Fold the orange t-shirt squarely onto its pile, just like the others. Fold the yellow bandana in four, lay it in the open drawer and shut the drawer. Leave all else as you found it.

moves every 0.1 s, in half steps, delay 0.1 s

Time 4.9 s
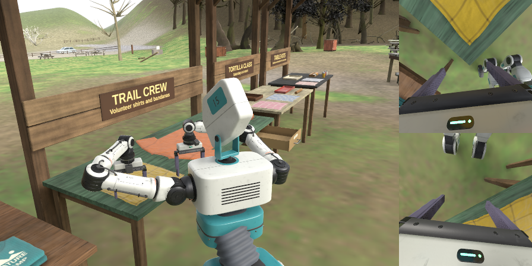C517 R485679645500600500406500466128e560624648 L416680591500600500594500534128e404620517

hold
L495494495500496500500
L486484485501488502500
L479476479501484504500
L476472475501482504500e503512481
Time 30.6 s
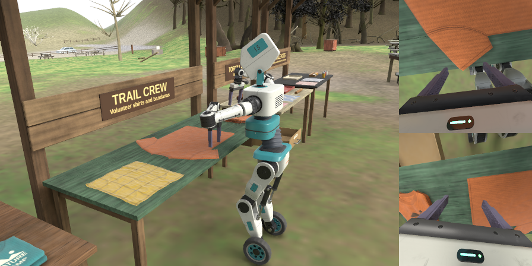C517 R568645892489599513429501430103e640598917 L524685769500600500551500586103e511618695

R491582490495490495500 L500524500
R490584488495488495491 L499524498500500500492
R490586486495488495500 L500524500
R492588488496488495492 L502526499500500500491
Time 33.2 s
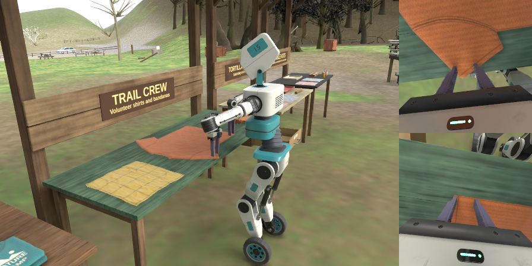C517 R563704884500600500449500414053e627617917 L524702768500600500551500586052e513625694

R500504500 L500502500
R500506500 L500504500
hold
R500506500
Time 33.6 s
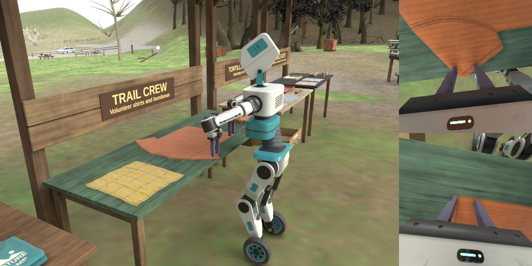C517 R563705884500600500449500414053e627617917 L524703768500600500551500586052e513625694

L498502501
hold
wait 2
L500502500
L500506500
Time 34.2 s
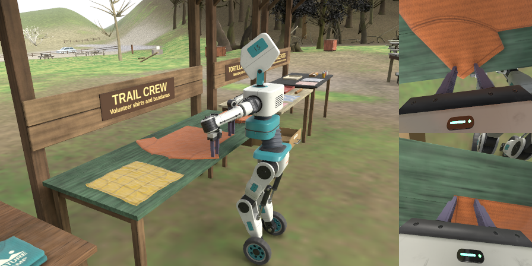C517 R563705884500600500449500414053e627617917 L524703768500600500551500586052e513625694

L500508500
L501508502
hold
hold
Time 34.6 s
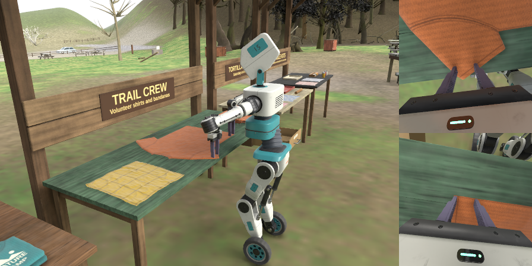C517 R563705884500600500449500414053e627617917 L524705768500600500551500586052e513626695

hold
L500502500
L500504500
hold
hold
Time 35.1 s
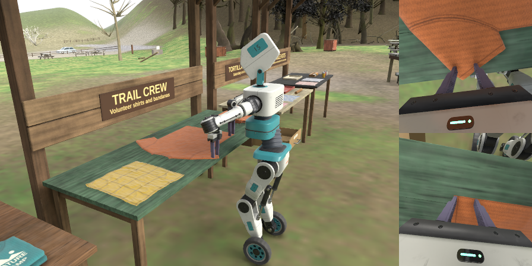C517 R563705884500600500449500414053e627617917 L524705768500600500551500586052e513626695

L500504500
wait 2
R500504500498500501490 L500504500500500500492
R499504498498500501490
R496506495500500500490 L500502500500500500490
R496506493499500498496
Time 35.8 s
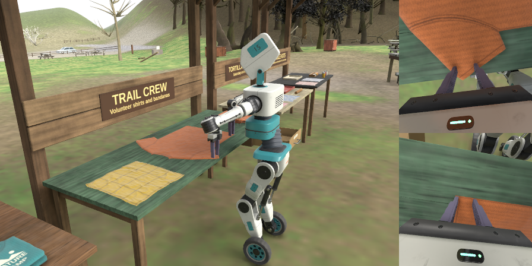C517 R562705883500600500449500414043e626617917 L524705768500600500551500586042e513626694

R498504494498500499490 L498504501500500500490
R498506494498500501490 L500504500500500500490
R498506494500500500494 L499502498500500500496
R498506492
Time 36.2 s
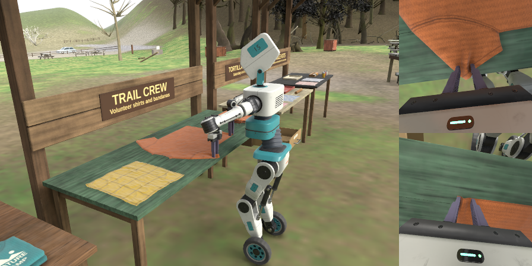C517 R562705882500600500449500414027e625618917 L524705768500600501551499586028e513626694

R498506494498500501494 L500504500498500501492
R498506492498500501500
R498506494499500498495 L500504500500500500496
R498506492
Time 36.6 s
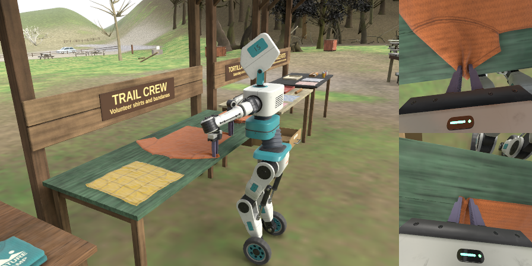C517 R561705881500600500449500414017e624618917 L524705768500600501551500586017e513626695

R498506492498500501493 L499504498499500498493
R498506494
R498506494498500501497 L499504498498500501497
R498506492
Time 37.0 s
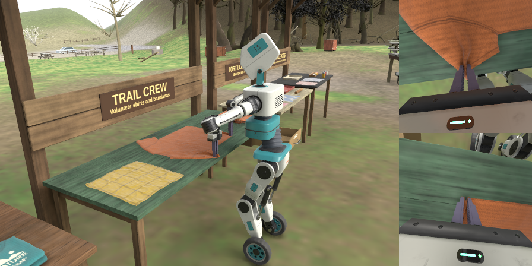C517 R561705880499600500449500414007e624618917 L524705768500600501551499586005e513626695

R498506492
R498506492
R496506493
hold
